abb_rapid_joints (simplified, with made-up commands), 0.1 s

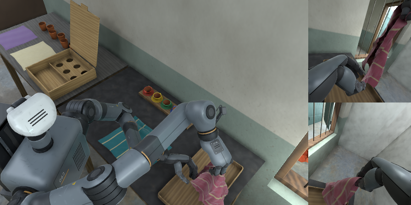R joints 123 17 -94 59 94 -100 111, 640 72 1163, 4 4 -100, 65 -76 0, 0, tips 17 42 124, 24 53 126, 6 48 124, -13 47 121. L joints 17 46 -39 132 -3 -74 125, 563 112 962, 54 -57 -62, -72 -69 1, 19, tips 17 -30 123, 25 -65 124, 6 -66 124, -14 -67 121. Torso joints 601. Base. Camera 511 -397 1945, -13 67 -73, 98 20 0
T_ROB_R: MoveAbsJ [123.1,16.7,-93.8,58.8,93.6,-99.5,110.9], v10, fine, tool0;
T_ROB_R: g_MoveTo 0.0;
T_ROB_R: Set_thumb [16.9,42.4,123.6];
T_ROB_R: Set_index [24.0,52.9,125.5];
T_ROB_R: Set_middle [5.6,47.6,124.5];
T_ROB_R: Set_ring [-12.6,47.4,121.0];
T_ROB_L: MoveAbsJ [17.0,45.8,-38.9,132.5,-3.0,-74.3,124.7], v10, fine, tool0;
T_ROB_L: g_MoveTo 19.2;
T_ROB_L: Set_thumb [17.4,-30.0,122.8];
T_ROB_L: Set_index [25.2,-65.4,124.1];
T_ROB_L: Set_middle [5.6,-66.0,124.4];
T_ROB_L: Set_ring [-14.3,-66.7,120.7];
Set_torso [600.6];
Set_base [0.0,0.0,0.0];

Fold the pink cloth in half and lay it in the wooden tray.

T_ROB_R: MoveAbsJ [123.1,16.7,-93.8,58.8,93.6,-99.5,111.0], v10, fine, tool0;
T_ROB_R: Set_thumb [19.8,64.1,114.1];
T_ROB_R: Set_index [22.9,36.3,118.5];
T_ROB_R: Set_middle [5.6,41.3,120.9];
T_ROB_R: Set_ring [-13.1,48.1,121.0];
T_ROB_L: MoveAbsJ [18.6,43.7,-41.0,128.6,-4.7,-73.0,125.4], v200, fine, tool0;
T_ROB_L: g_MoveTo 19.8;
T_ROB_L: Set_thumb [16.9,-29.8,123.2];
T_ROB_L: Set_index [25.4,-65.0,123.9];
T_ROB_L: Set_middle [5.6,-64.8,124.9];
T_ROB_L: Set_ring [-14.5,-66.7,120.8];
